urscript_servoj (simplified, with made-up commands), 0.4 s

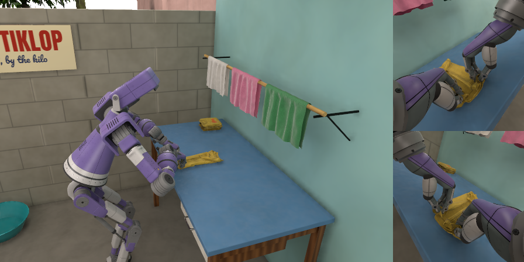R joints 62 45 -64 131 18 -65 59, 421 -36 817, 7 21 -98, 92 36 15, 0, tips 15 45 121, 20 58 125, 3 56 124, -13 53 122. L joints 71 50 -73 131 20 -59 63, 425 46 816, 6 -21 -97, -91 39 -15, 0, tips 17 -49 120, 23 -57 125, 4 -52 123, -12 -52 122. Torso joints 391. Base. Camera -127 -1561 1804, 37 83 -42, 92 -39 3
right: servoj([1.0794, 0.7892, -1.1098, 2.2931, 0.3112, -1.1374, 1.0255])
right: rq_move(255)
right: set_thumb([0.015, 0.045, 0.121])
right: set_index([0.020, 0.058, 0.125])
right: set_middle([0.003, 0.056, 0.124])
right: set_ring([-0.013, 0.053, 0.122])
left: servoj([1.2384, 0.8784, -1.2727, 2.2800, 0.3521, -1.0231, 1.1007])
left: rq_move(255)
left: set_thumb([0.017, -0.049, 0.120])
left: set_index([0.023, -0.057, 0.125])
left: set_middle([0.004, -0.052, 0.123])
left: set_ring([-0.012, -0.052, 0.122])
set_torso([0.391])
set_base([0.000, 0.000, 0.0000])

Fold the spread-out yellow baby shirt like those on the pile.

right: servoj([1.1244, 0.7804, -1.0877, 2.2902, 0.3999, -1.1795, 1.0172])
right: rq_move(254)
right: set_thumb([0.019, 0.066, 0.111])
right: set_index([0.020, 0.039, 0.117])
right: set_middle([0.004, 0.048, 0.121])
right: set_ring([-0.013, 0.052, 0.122])
left: servoj([1.2848, 0.8735, -1.2543, 2.2814, 0.4416, -1.0574, 1.0827])
left: set_thumb([0.019, -0.069, 0.110])
left: set_index([0.020, -0.038, 0.117])
left: set_middle([0.005, -0.046, 0.121])
left: set_ring([-0.012, -0.051, 0.122])
